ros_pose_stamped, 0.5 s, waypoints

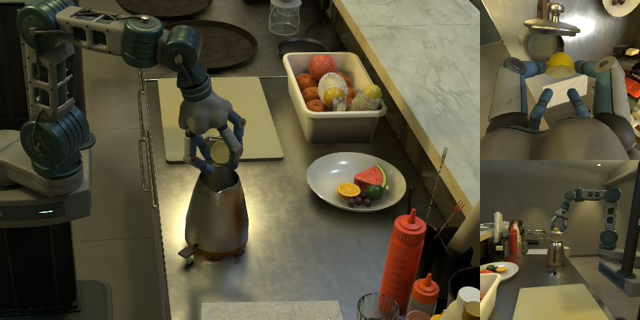R 317 470 248, 4 31 -95, 83 53 21, 57, tips 0 -42 157, 44 0 157, 0 34 155, -34 0 155. Camera 1668 256 1169, -82 15 -56, 15 99 5
pose: {position: {x: 0.3173, y: 0.4699, z: 0.2480}, orientation: {x: -0.464, y: -0.871, z: -0.149, w: 0.059}}
gripper: {position: 0.0575}
thumb: {thumb_x: 0.0000, thumb_y: -0.0422, thumb_z: 0.1574}
index: {index_x: 0.0442, index_y: 0.0000, index_z: 0.1572}
middle: {middle_x: 0.0000, middle_y: 0.0342, middle_z: 0.1554}
ring: {ring_x: -0.0342, ring_y: 0.0000, ring_z: 0.1554}

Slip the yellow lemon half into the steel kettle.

pose: {position: {x: 0.3051, y: 0.4711, z: 0.1972}, orientation: {x: -0.485, y: -0.860, z: -0.143, w: 0.073}}
gripper: {position: 0.0535}
thumb: {thumb_x: 0.0000, thumb_y: -0.0379, thumb_z: 0.1566}
index: {index_x: 0.0372, index_y: 0.0020, index_z: 0.1555}
middle: {middle_x: 0.0000, middle_y: 0.0343, middle_z: 0.1554}
ring: {ring_x: -0.0343, ring_y: 0.0000, ring_z: 0.1554}
